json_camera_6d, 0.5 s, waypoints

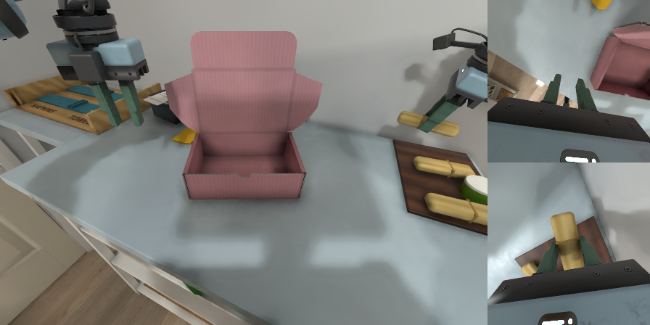R 415 -93 451, -12 61 78, 64 -56 53, 41. L -212 -80 364, 0 77 64, 100 0 1, 30. Base. Head 0 40. Camera 332, 0 -77 -64
{"right": {"position": [0.415, -0.093, 0.451], "rotation": [-0.762, -0.562, 0.323, 0.637, -0.558, 0.532], "gripper": 0.041}, "left": {"position": [-0.212, -0.080, 0.364], "rotation": [-0.008, -0.637, 0.771, 1.000, -0.003, 0.007], "gripper": 0.030}, "base": [0.000, 0.000, 0.000], "head": [-0.001, 0.692]}

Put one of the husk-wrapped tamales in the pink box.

{"right": {"position": [0.222, -0.063, 0.401], "rotation": [-0.440, -0.732, 0.520, 0.895, -0.313, 0.317], "gripper": 0.040}, "left": {"position": [-0.212, -0.080, 0.364], "rotation": [-0.008, -0.638, 0.770, 1.000, -0.003, 0.007], "gripper": 0.030}, "base": [0.000, 0.000, 0.000], "head": [-0.001, 0.692]}
